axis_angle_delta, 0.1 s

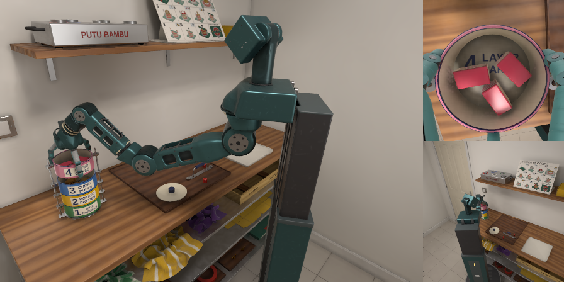R 714 -18 236, 17 -22 -96, -94 -33 -9, 136, tips 0 -77 153, 67 38 153, -65 38 154. Base. Camera 51 786 760, 14 -90 -42, -99 -17 4

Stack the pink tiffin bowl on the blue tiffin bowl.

position: -0.1 0.1 -2.4; rotation: -0.19 0.98 0.01 0.7; gripper: 12.1; thumb: -0.1 3.6 0.3; index: -3.9 -2.7 0.1; middle: 4.3 -3.3 -0.3
base: 0.0 0.0 0.0
